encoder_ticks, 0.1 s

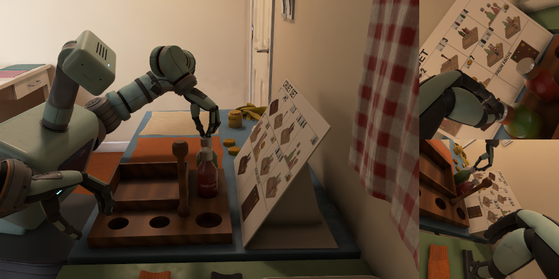R joints 137 142 -80 126 159 -74 -21, 416 -356 171, 38 14 -91, 52 79 34, 40, tips 13 13 104, 18 66 105, 4 65 105. L joints 134 65 -66 118 122 -111 111, 523 68 159, 1 0 -100, -99 17 -1, 2, tips 13 -33 105, 18 -47 105, 3 -47 105. Torso joints 45. Base. Camera 671 -783 482, -15 92 -37, 99 15 -2
3604,3662,1132,3483,3859,1202,1807,40,13,13,104,18,66,105,4,65,105,3570,2782,1300,3389,3438,784,3311,2,13,-33,105,18,-47,105,3,-47,105,45,0,0,2048

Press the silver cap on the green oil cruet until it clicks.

3605,3662,1138,3481,3862,1198,1810,40,13,13,104,18,66,105,4,66,105,3572,2782,1297,3391,3440,782,3312,2,13,-31,105,18,-47,106,3,-46,106,44,0,0,2048
